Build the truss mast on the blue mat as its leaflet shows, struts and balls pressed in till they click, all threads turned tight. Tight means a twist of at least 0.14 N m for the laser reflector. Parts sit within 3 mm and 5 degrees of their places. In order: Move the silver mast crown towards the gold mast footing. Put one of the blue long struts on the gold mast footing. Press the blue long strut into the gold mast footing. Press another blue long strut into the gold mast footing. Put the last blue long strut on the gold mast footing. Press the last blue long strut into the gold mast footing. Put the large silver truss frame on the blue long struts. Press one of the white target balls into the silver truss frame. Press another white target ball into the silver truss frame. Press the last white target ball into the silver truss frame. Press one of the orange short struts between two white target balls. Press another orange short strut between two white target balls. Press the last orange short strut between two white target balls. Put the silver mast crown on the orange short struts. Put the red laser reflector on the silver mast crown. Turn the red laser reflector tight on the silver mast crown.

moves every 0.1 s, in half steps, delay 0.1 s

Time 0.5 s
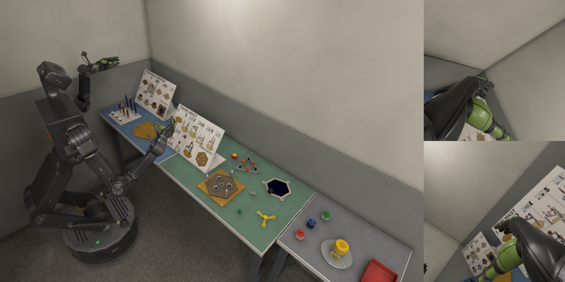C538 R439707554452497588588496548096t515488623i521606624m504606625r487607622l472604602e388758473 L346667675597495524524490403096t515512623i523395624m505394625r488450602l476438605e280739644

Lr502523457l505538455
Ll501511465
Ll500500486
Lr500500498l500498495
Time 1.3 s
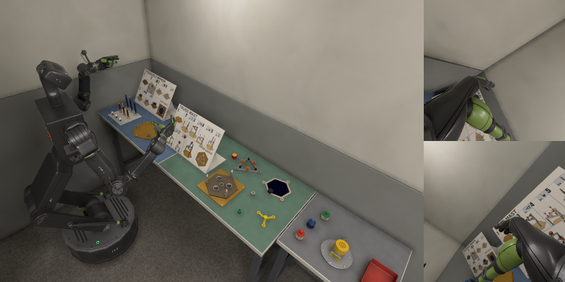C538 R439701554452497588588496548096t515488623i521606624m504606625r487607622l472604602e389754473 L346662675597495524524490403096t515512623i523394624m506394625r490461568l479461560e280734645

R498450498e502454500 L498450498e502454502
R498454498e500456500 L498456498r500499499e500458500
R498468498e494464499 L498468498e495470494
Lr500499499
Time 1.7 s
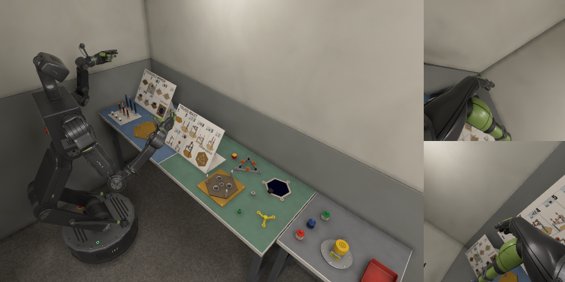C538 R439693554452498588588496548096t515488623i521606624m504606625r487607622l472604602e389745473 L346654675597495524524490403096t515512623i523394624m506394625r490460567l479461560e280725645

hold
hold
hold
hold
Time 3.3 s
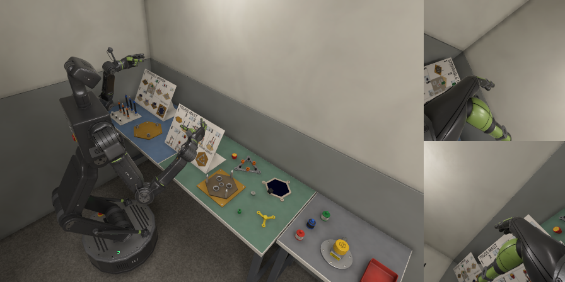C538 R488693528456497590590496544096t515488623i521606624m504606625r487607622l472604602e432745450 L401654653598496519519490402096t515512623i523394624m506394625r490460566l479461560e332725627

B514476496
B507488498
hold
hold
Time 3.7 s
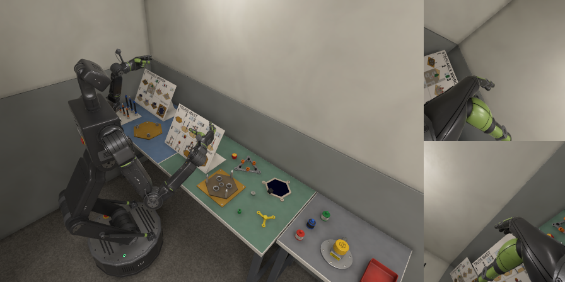C538 R495693524457497590590496543096t515488623i521606624m504606625r487607622l472604602e439745446 L409654650598495519518490402096t515512623i523394624m506394625r490460566l479461560e340725624

hold
hold
hold
hold
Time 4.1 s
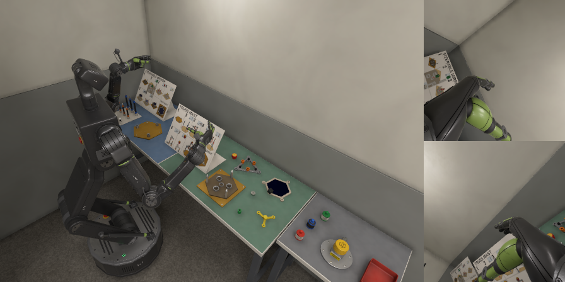C538 R494693524457497590590496543096t515488623i521606624m504606625r487607622l472604602e439745446 L408654651598495519518489402096t515512623i523394624m506394625r490460566l479461560e340725624

hold
hold
L494498499
L498498500t500498501i500503501m500502500
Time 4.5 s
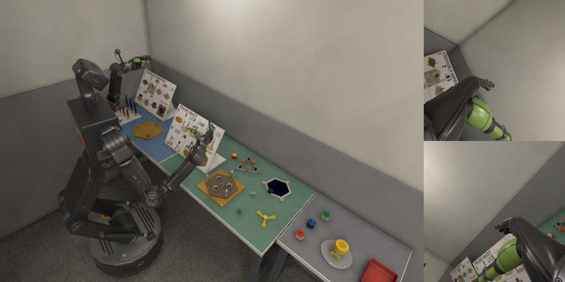C538 R494693524457497590590496543096t515488623i521606624m504606625r487607622l472604602e439745446 L408654650598495519518490402096t515512623i523394624m506394625r490460566l479461560e340725624

R492498481498500500500 L512512505499504506500t500488501i500515501m500512500
R482496456492502497500 L527530512499508514500t500489501
R470492431488504495500 L543550518498512522500t500487501i501511500m500512500
R461490412486504495500 L554564525497516530500t500488500i501510500m500512500
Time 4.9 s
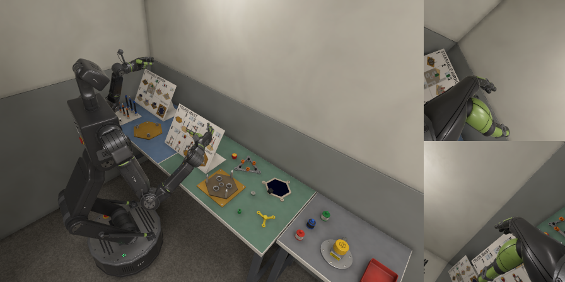C538 R490693514459504591591497541096t515488623i521606624m504606625r487607622l472604602e436744439 L415663653599508512512490401074t515498625i524410626m506408625r490460566l479461560e339726623

R458490404484504495500 L560570529499518532500t500488500i500511500m500512500
R458490402484504495500 L562572531501518534500t500489500i500511500m500512500
R458490402484504495500 L566576532501518534500t500489500i500510500m500512500
R456490402482504495500 L566574532501518534500t500491500i500505500m500505500
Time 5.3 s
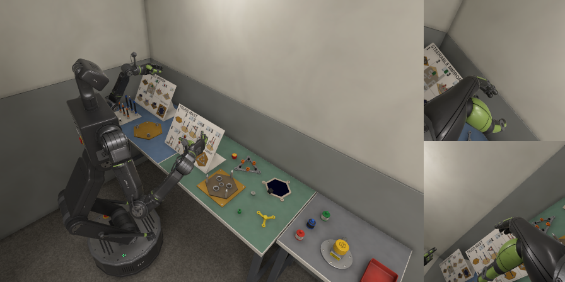C538 R481691493463516592593498537096t515488623i521606624m504606625r487607622l472604602e427741427 L429680660595532498501492400045t515484625i524424626m506424625r490460566l479461560e339724624

R456490402482502497500 L566576530503518534500t500498500i500504500m500505500
R458490404482502497500 L564576527505518533500t500497500
R463490415486502497500 L564578523505518533500t500497499i500504499m500503499r500500499
R470492429488502497500 L560582521505518533500t500499500i500501500m500501500
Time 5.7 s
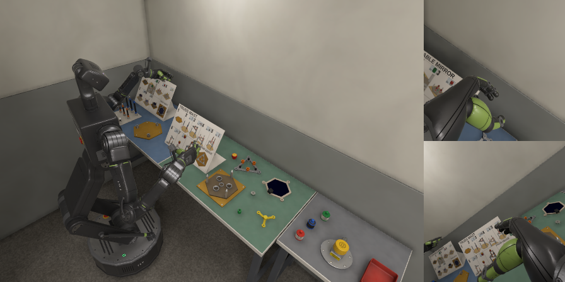C538 R473690474467528590594500534096t515488623i521606624m504606625r487607622l472604602e420738419 L442699665583555487489494401037t515480624i524428625m506427625r490460566l479461560e344721626

R482496454492500497500 L557586515507518533500t500499500i500499500
R492498481 L553590509509518533500
R496498498 L548592504509518533500i500499500
L542594498509518533500e532492497
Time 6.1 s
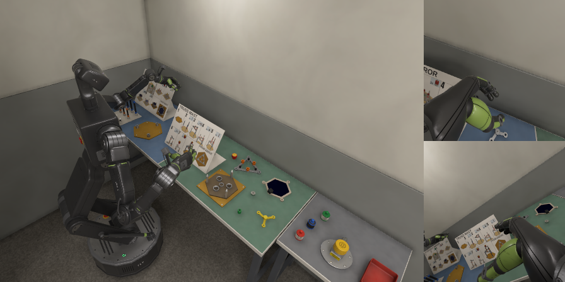C538 R471690470467530589594501535096t515488623i521606624m504606625r487607622l472604602e419737418 L453720667564574481477495403038t515480624i524427625m506427625r490460566l479461560e352719626

L537596493511518533500
L533598489513518531500
L531598487514518529500
L531598487516518529500
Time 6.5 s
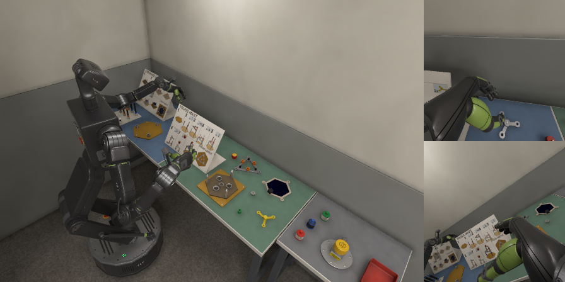C538 R471690470467530589594500535096t515488623i521606624m504606625r487607622l472604602e419737418 L459742665542589481464497407038t515480624i524427625m506427625r490460566l479461560e360719624

L531598485516518529500
L531598485516518529500
L527586486514514525500
L523568490512512519500
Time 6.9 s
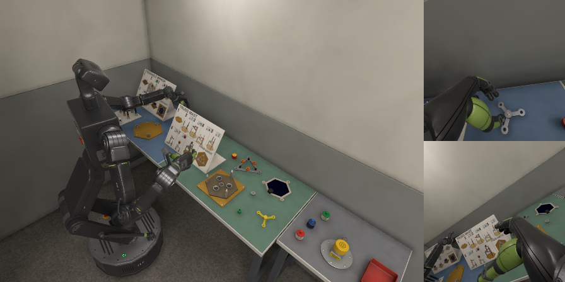C538 R471690470467530589594501535096t515488623i521606624m504606625r487607622l472604602e419737418 L464761662523596486454498411038t515480624i524427625m506427625r490460566l479461560e371719618

L513542493509508511500
L502516498506502504500
hold
hold
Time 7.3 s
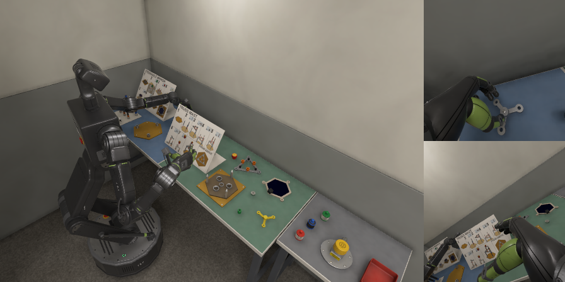C538 R471690470467530589594500535096t515488623i521606624m504606625r487607622l472604602e419737418 L466767661517598489451499413038t515480624i524427625m506427625r490460566l479461560e374719616

hold
R498498500
hold
R496496500 L496496500
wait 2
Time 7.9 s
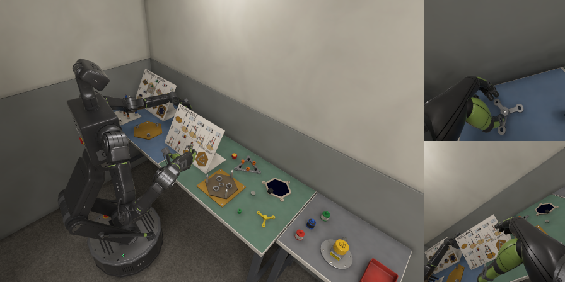C538 R471690469467530589594500535096t515488623i521606624m504606625r487607622l472604602e419737418 L465766661517598489452499413038t515480624i524427625m506427625r490460566l479461560e374719616

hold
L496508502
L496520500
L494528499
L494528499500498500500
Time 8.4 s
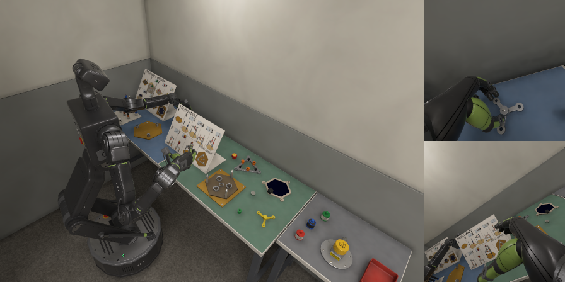C538 R471690469467530589594501535096t515488623i521606624m504606625r487607622l472604602e419737418 L465771662517598489452499412038t515480624i524427625m506427625r490460566l479461560e374721616

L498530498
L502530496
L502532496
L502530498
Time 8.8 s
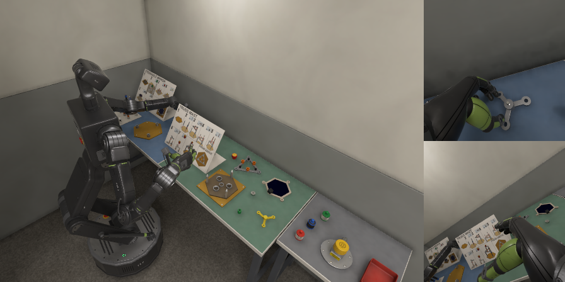C538 R471690469467530589594500535096t515488623i521606624m504606625r487607622l472604602e419737418 L465777661517598489452499412038t515480624i524427625m506427625r490460566l479461560e376722613

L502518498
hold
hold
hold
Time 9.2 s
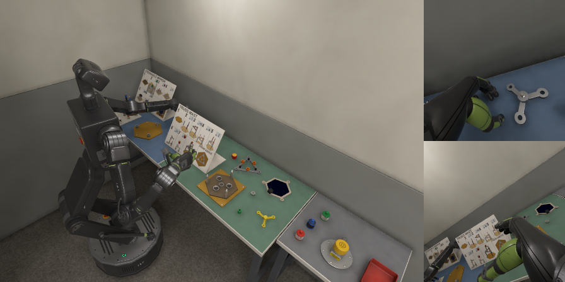C538 R471690469467530589594500535096t515488623i521606624m504606625r487607622l472604602e419737418 L466780661517598490452499412038t515480624i524427625m506427625r490460566l479461560e377722612

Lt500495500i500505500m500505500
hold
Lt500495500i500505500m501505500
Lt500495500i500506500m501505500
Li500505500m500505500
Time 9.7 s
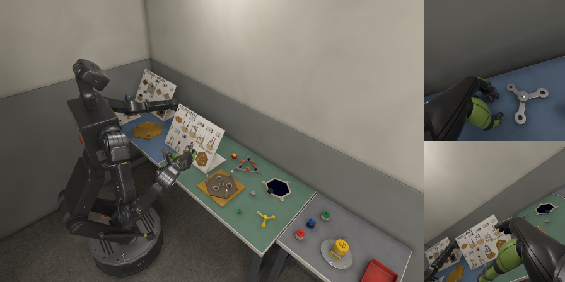C538 R471690469467530589594501535096t515488623i521606624m504606625r487607622l472604602e419737418 L466780661517598490452499412026t515474624i524433626m507433625r490460566l479461560e377722612

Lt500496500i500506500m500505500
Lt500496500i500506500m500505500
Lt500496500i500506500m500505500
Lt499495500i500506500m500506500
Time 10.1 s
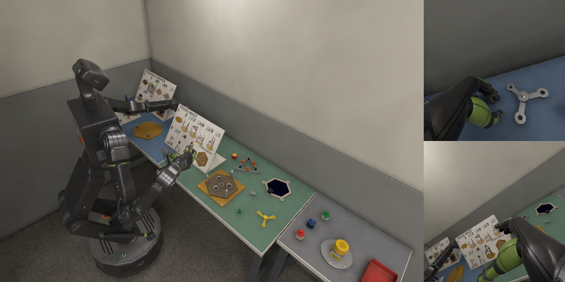C538 R471690469467530589594500535096t515488623i521606624m504606625r487607622l472604602e419737418 L466780661517598490452499412014t516469625i524440626m507439626r490460566l479461560e377722612

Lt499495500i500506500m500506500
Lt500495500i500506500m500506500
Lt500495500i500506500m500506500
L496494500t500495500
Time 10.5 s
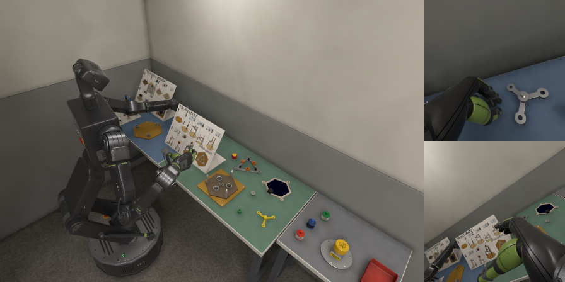C538 R471690469467530589594500535096t515488623i521606624m504606625r487607622l472604602e419737418 L466780661517598490452499412001t515463625i524447626m506447626r490460566l479461560e377722612

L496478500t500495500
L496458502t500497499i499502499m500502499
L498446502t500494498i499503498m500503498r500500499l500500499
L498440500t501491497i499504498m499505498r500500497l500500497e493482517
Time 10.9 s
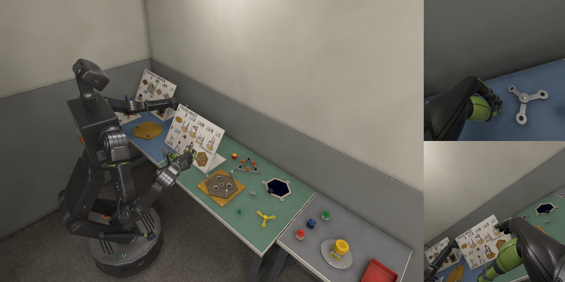C538 R471690470467530589594500535096t515488623i521606624m504606625r487607622l472604602e419737418 L466773661517598490452499412000t515459624i524450625m507449625r490460566l479461559e375721614

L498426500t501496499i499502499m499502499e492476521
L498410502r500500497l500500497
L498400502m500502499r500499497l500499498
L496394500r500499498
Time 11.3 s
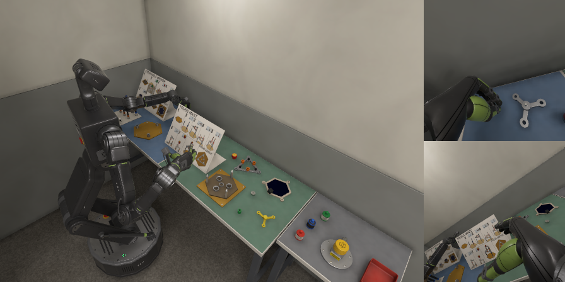C538 R471690470467530589594501535096t515488623i521606624m504606625r487607622l472604602e419737418 L466757661517598490452499412000t515459624i523450625m506450625r490460562l478460556e374716619

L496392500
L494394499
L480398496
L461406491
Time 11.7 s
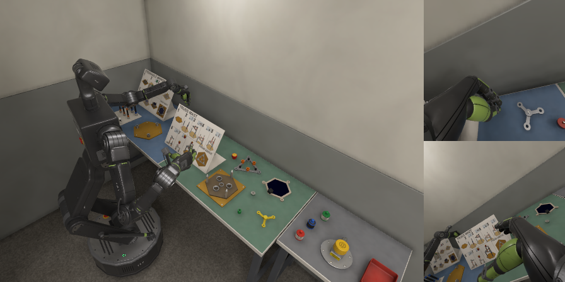C538 R471690469467530589594501535096t515488623i521606624m504606625r487607622l472604602e419737418 L466735661518598490453499412000t515459624i523450625m506450625r490459561l478460555e375708622

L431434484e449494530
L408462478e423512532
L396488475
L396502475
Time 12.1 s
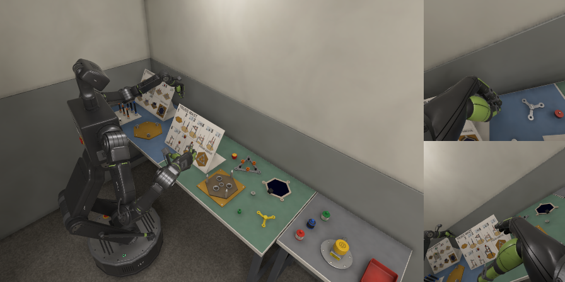C538 R471690469467530589594500535096t515488623i521606624m504606625r487607622l472604602e419737418 L451722657518598490453500412000t515459624i523450625m506450625r490459561l478460555e360710628

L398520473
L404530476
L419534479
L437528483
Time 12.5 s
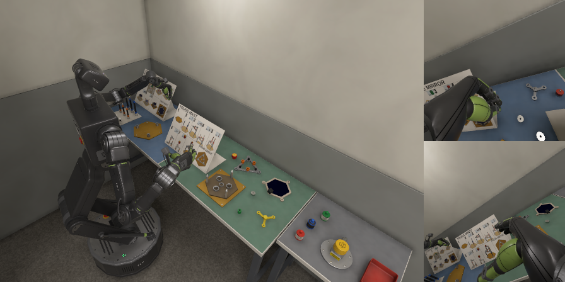C538 R471690470467530589594501535096t515488623i521606624m504606625r487607622l472604602e419737418 L430726651518598490453500412000t515459624i523450625m506450625r490459561l478460555e340715630

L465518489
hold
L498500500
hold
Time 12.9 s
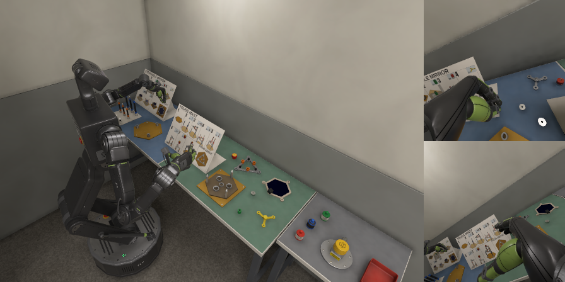C538 R471690470467530589594500535096t515488623i521606624m504606625r487607622l472604602e419737418 L424730649518598489452499412000t515459624i523450625m506450625r490459561l478460555e335716629

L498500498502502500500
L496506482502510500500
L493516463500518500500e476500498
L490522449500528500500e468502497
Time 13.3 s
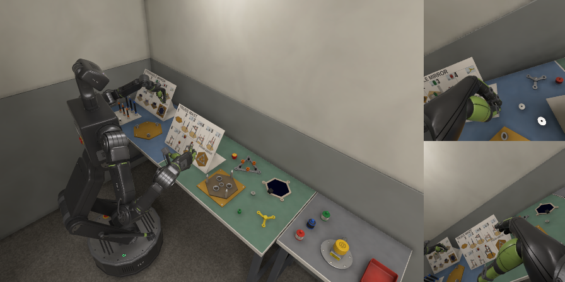C538 R471690470467530589594500535096t515488623i521606624m504606625r487607622l472604602e419737418 L424731646517598489446499416000t515459624i523450625m506450625r490459561l478460555e333716629

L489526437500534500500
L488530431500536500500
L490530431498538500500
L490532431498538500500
